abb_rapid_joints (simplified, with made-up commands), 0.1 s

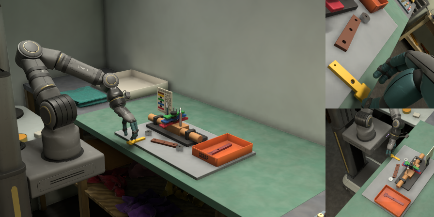R joints 81 -52 87 140 21 48 78, 323 -39 50, 0 0 -100, 1 -100 0, 36, tips 13 15 104, 20 64 106, 6 64 106. Torso joints 528. Base. Camera -522 -1301 711, 59 73 -34, 78 -63 -1
MoveAbsJ [80.7,-52.4,86.7,140.4,21.1,48.0,77.7], v10, fine, tool0;
g_MoveTo 35.6;
Set_thumb [12.7,15.4,104.4];
Set_index [19.6,63.6,105.7];
Set_middle [5.5,63.7,105.8];
Set_torso [528.1];
Set_base [0.0,0.0,0.0];

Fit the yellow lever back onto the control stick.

MoveAbsJ [81.4,-52.5,87.8,140.5,21.5,47.5,78.0], v50, fine, tool0;
g_MoveTo 35.8;
Set_thumb [12.9,15.9,104.4];
Set_index [19.6,63.8,105.7];
Set_middle [5.5,63.3,105.5];
Set_base [-0.1,-0.1,0.0];
